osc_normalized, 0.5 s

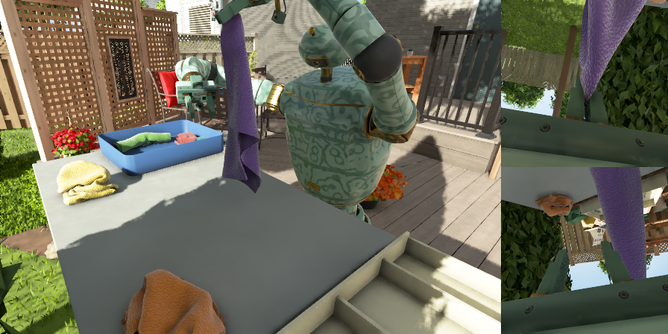R 587 -75 1059, 31 85 -44, -94 34 -1, 44. L 597 53 1284, 82 -13 -56, 16 99 0, 3. Base. Camera 975 620 1232, -58 -72 -39, -78 62 1

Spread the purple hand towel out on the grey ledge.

[0.083, 0.350, -0.179, 0.031, -0.022, 0.005, 0.25, 0.000, 0.000, 0.000, 0.000, 0.000, 0.000, 0.97, 0.000, 0.000, 0.000]
